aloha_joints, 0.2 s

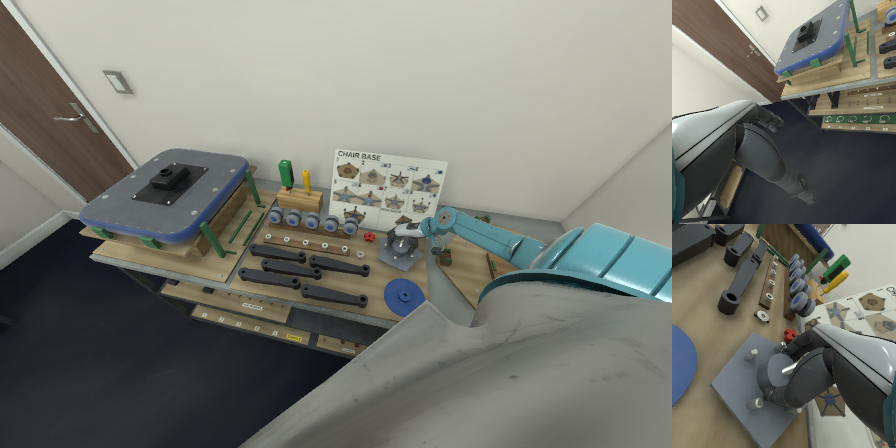R joints -8 53 -4 74 89 -39 -54, 361 -504 60, 0 0 -100, 93 37 0, 49, tips 15 16 124, 21 80 125, 4 80 125. L joints -8 54 30 129 58 -88 17, 367 421 349, 0 0 -100, -100 0 0, 96, tips 15 12 123, 21 -106 124, 4 -106 125. Torso joints 444. Base. Head -34 48. Camera 96 -45 719, 55 -37 -74, -56 -83 0
[-0.140, 0.945, 0.528, 2.260, 1.007, -1.544, 0.292, 1.00, 0.015, 0.012, 0.123, 0.021, -0.106, 0.124, 0.004, -0.106, 0.125, -0.148, 0.929, -0.064, 1.284, 1.558, -0.676, -0.938, 0.51, 0.015, 0.016, 0.124, 0.021, 0.080, 0.125, 0.004, 0.080, 0.125, 0.444, 0.000, 0.000, 0.000, -0.595, 0.838]

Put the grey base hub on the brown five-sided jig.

[-0.142, 0.944, 0.532, 2.262, 1.007, -1.545, 0.291, 1.00, 0.015, 0.012, 0.123, 0.021, -0.106, 0.124, 0.004, -0.106, 0.125, -0.387, 1.034, 0.066, 1.454, 1.504, -0.565, -0.651, 0.36, 0.019, 0.054, 0.112, 0.020, 0.053, 0.119, 0.005, 0.065, 0.121, 0.444, 0.000, 0.000, 0.000, -0.593, 0.838]
